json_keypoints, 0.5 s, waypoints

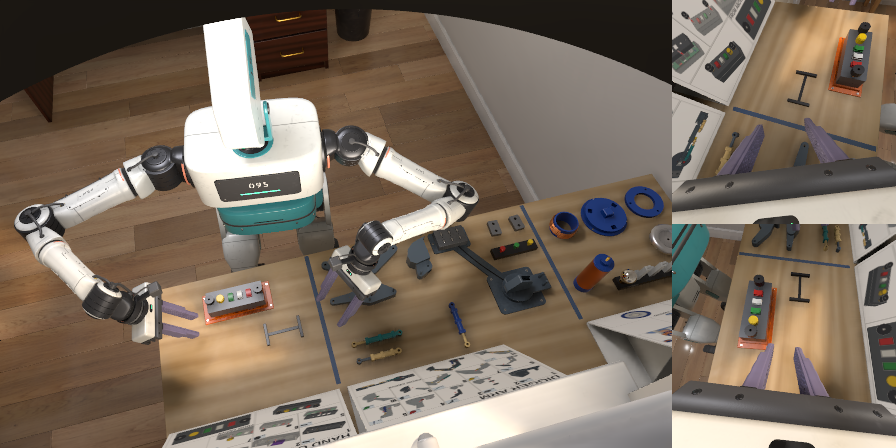R 410 -209 851, -3 49 -87, 100 6 0, 38. L 416 141 851, 25 -43 -87, -86 -51 0, 75. Base. Camera 877 108 2062, -50 5 -86, 13 99 -2
{"right": {"points": [413.0, -268.4, 955.7, 381.1, -210.8, 851.4, 438.6, -207.4, 851.5]}, "left": {"points": [385.2, 192.8, 955.2, 375.0, 117.0, 851.2, 456.6, 165.6, 851.1]}, "base": [0.0, 0.0, 0.000]}

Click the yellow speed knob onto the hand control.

{"done": true}
